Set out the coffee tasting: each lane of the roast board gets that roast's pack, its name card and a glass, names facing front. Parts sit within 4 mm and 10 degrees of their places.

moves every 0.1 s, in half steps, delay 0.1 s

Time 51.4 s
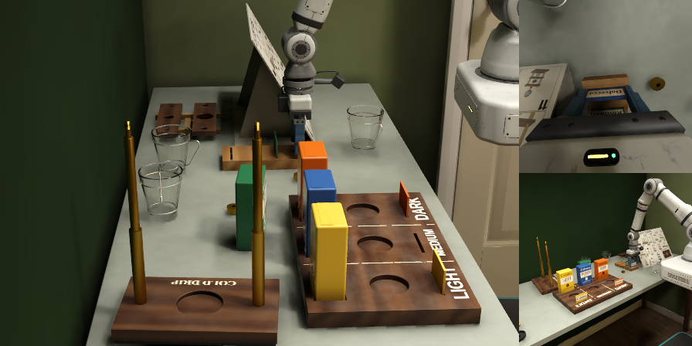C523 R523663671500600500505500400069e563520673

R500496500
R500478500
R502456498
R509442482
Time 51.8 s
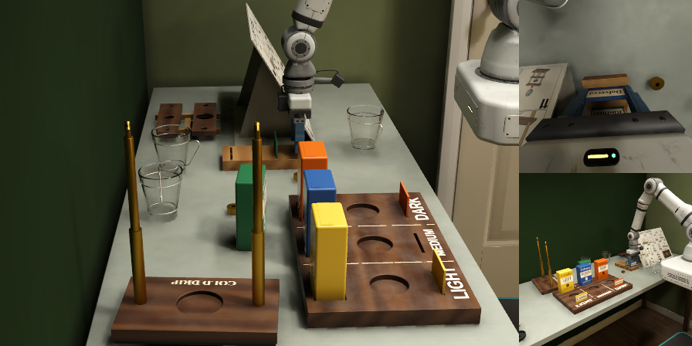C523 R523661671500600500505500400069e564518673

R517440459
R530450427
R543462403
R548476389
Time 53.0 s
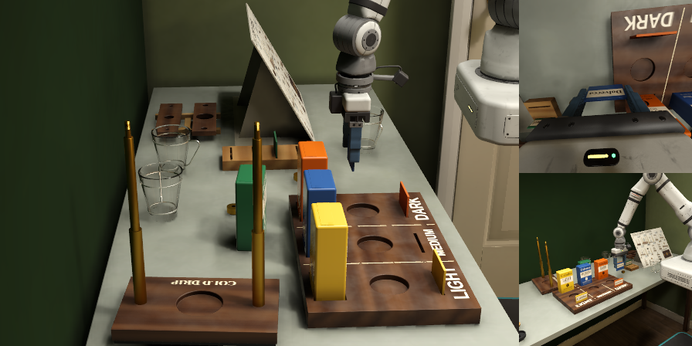C523 R548645613499600501504501400069e588506640

R548506383
R548508383
R548510383498502498500
R548512387
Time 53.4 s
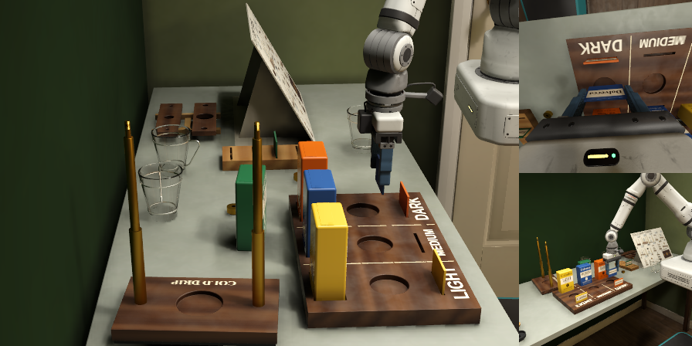C523 R558646588499600501504501400069e595510626

R545514393
R539518409
R530522431
R517524459
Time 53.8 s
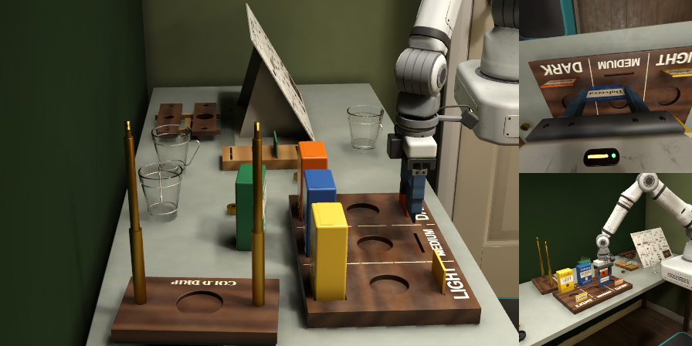C523 R568649565500600501503501400069e600518614

R509524480
R502516494
hold
hold
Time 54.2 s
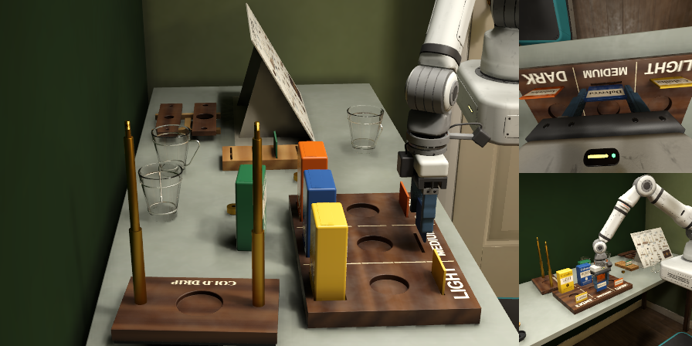C523 R570654559500600500503500400069e601522609

hold
hold
R498510498
R496520498
R496520498
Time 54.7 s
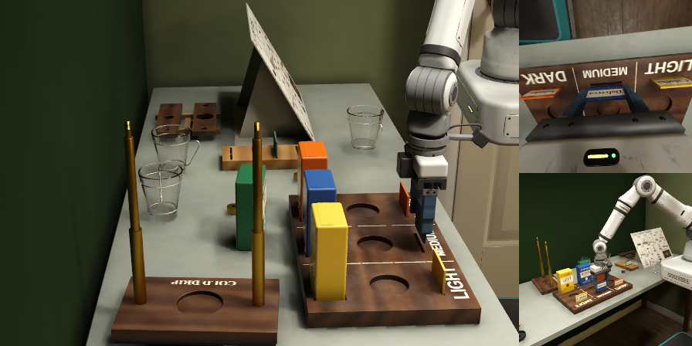C523 R570655559500600500503500400069e600523609

R498514500
R500514502
R500514500
R500514500
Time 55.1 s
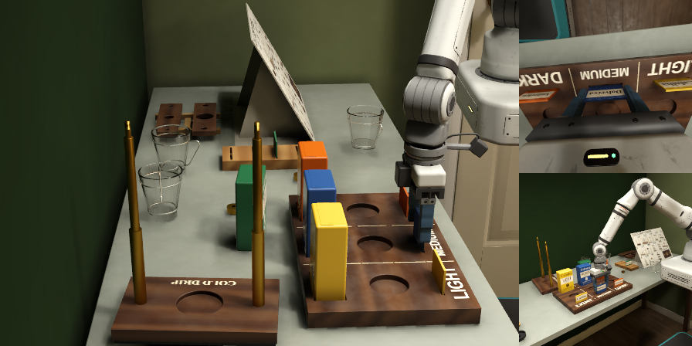C523 R570658559500600500503500400069e599525607

hold
hold
R500504500
R500496500
R500494500
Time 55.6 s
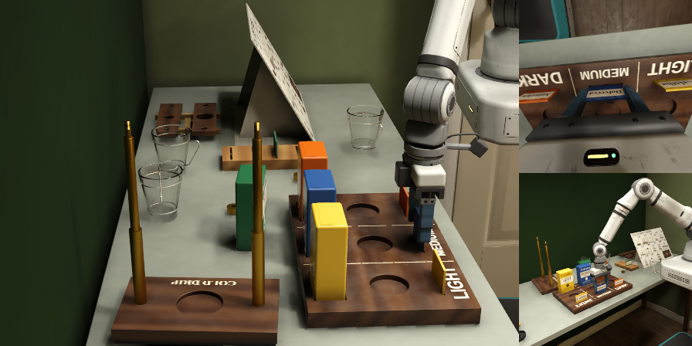C523 R570658559500600500503500400069e599525608

R502496500
R502502500
R500506500
R500510500
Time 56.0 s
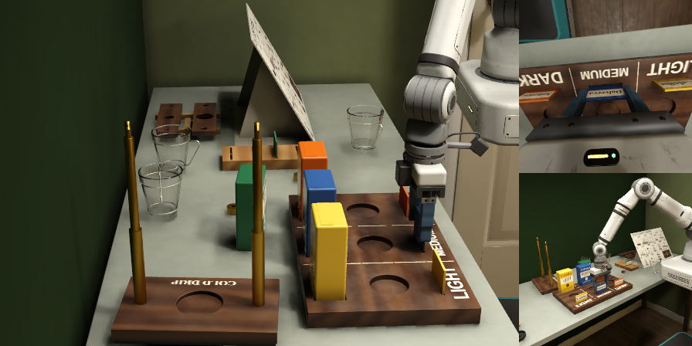C523 R570658559500600500503500400069e599525608

R500512500
hold
R500502500
hold
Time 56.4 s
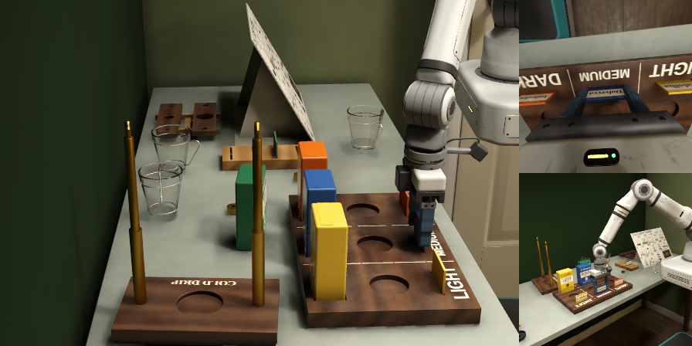C523 R570660559500600500503500400069e599526607

hold
R500504500
R500508500500500500521
hold
R500504500
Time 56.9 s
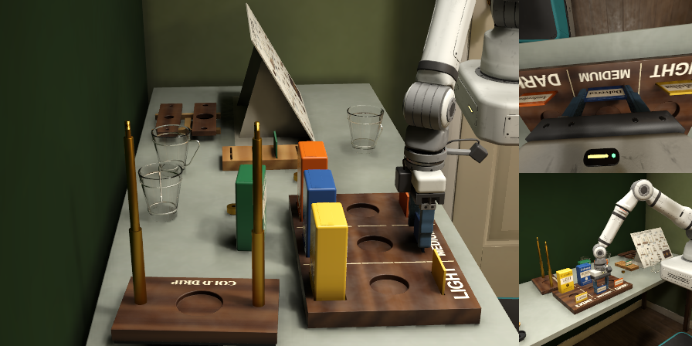C523 R570661559500600500503500400069e599527607

hold
hold
hold
R500496500
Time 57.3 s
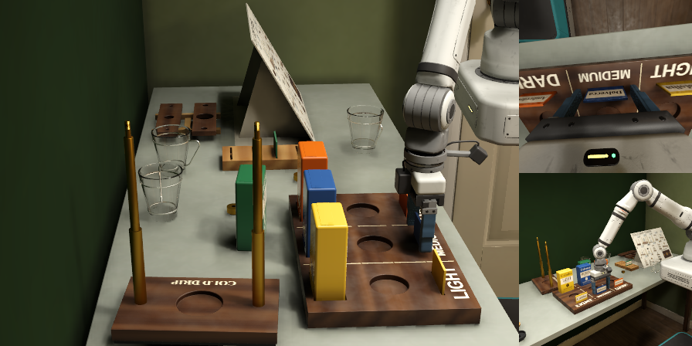C523 R570661559500600500503500400090e599527606

R500478500
R500458500
R500448504
R500452512500500500520
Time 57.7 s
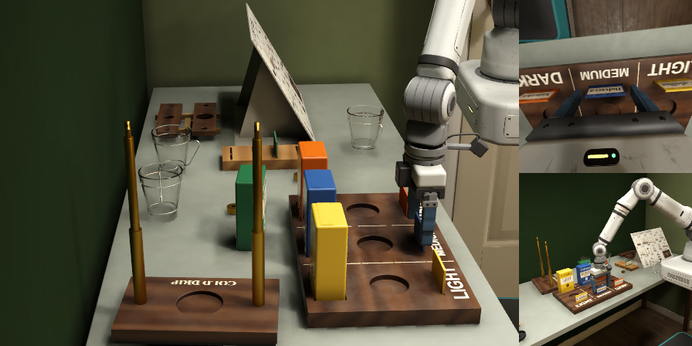C523 R570657559500600500503500400090e600524608

R497460536500502500500
R496470566500508500500
R493476596500516500500
R492482616500524500500
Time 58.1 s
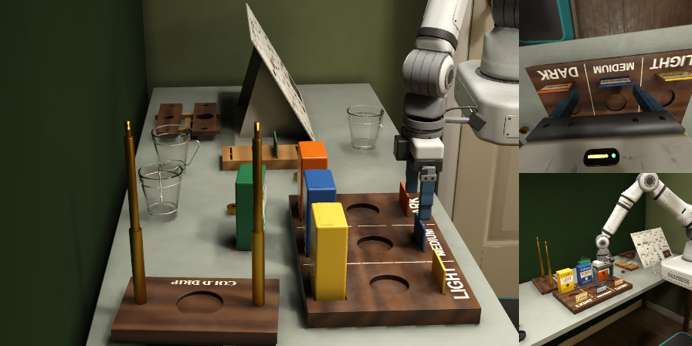C523 R569648567500600500501500400105e601515615

R492484624500530500500
R492486626502532500500
R492490626502534500500
R492492626502534500500
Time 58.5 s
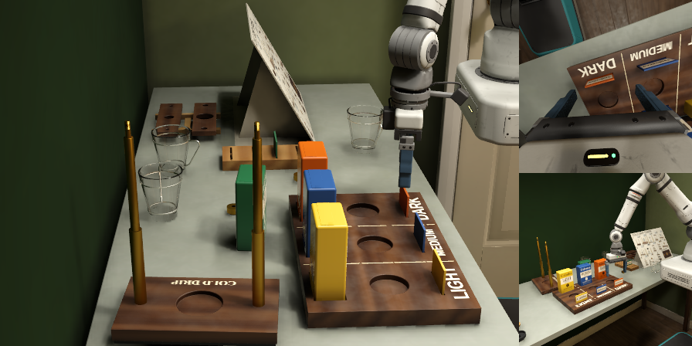C523 R568644593500600499480499402110e600505630

R492492626502534500500
R490492626502534500500
R490492626500534500500
R492494626500534500500
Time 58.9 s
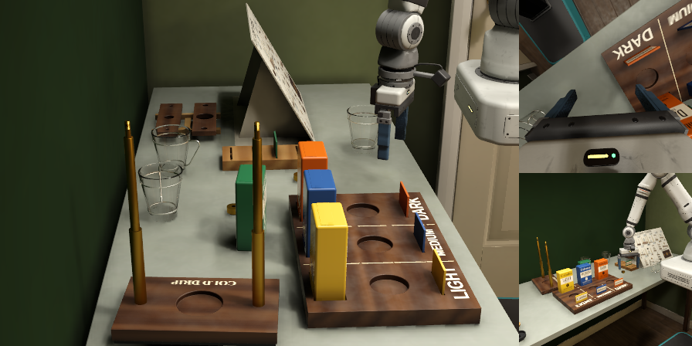C523 R566642620500600500456500410110e597499644

R492494628502534500500
R490494628502534500500
R490496628502534500500
R490498626502534500500
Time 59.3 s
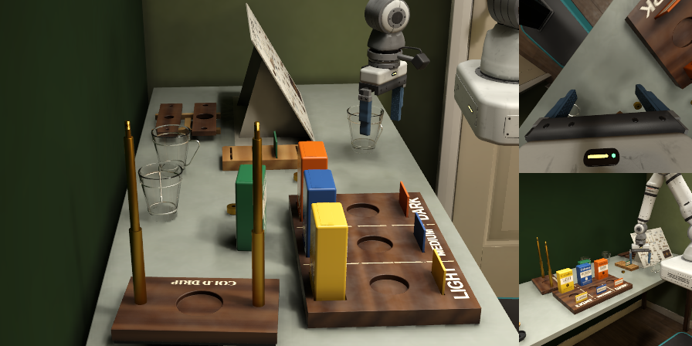C523 R565641648500600499434499425110e596495660

R490500624502532500500
R490502622502530500500
R491506608502522500500
R491510588502512500500
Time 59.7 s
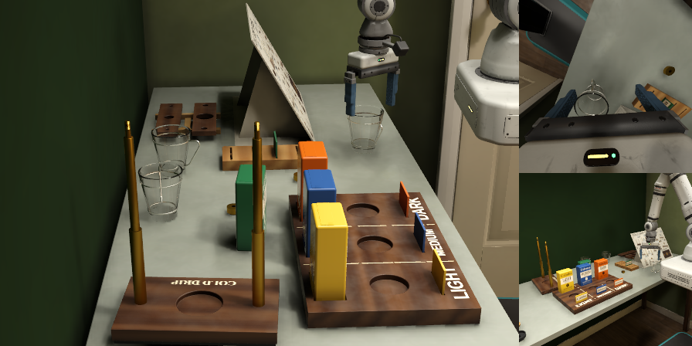C523 R563641674500600499418499443110e594494676

R494516560502506500500
R495518536
R497512516
R498504506
